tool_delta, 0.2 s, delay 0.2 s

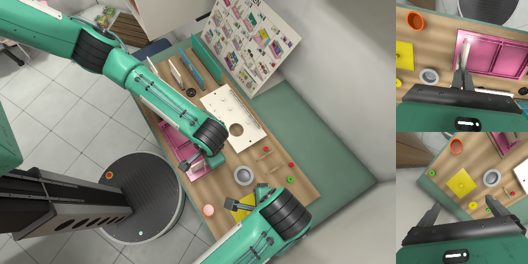R 133 629 -4, 0 100 0, 2 0 100, 110. L -4 700 169, -3 100 -1, -51 -1 86, 5. Base. Camera 1620, -5 93 35, 100 6 0

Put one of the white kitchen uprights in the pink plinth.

R500500500 L504500507501496500495 B500500500
